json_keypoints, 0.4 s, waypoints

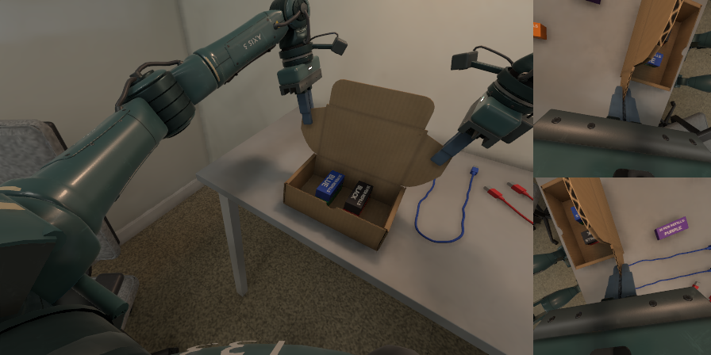R 561 -83 162, 8 29 -95, 97 -25 0, 2. L 603 184 156, -3 -31 -95, -100 9 0, 2. Base. Camera 104 39 414, 67 34 -65, 46 -89 0
{"right": {"points": [551.2, -117.9, 276.4, 549.9, -80.7, 161.8, 571.2, -86.3, 161.8]}, "left": {"points": [606.4, 220.8, 270.4, 592.2, 184.6, 156.3, 614.2, 182.6, 156.4]}, "base": [0.0, 0.0, 0.000]}

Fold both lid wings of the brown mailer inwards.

{"right": {"points": [530.2, -108.7, 276.6, 541.5, -72.8, 162.2, 558.5, -83.3, 162.4]}, "left": {"points": [583.9, 218.2, 270.5, 581.4, 179.6, 156.4, 601.0, 183.7, 156.4]}, "base": [0.1, 0.0, 0.000]}
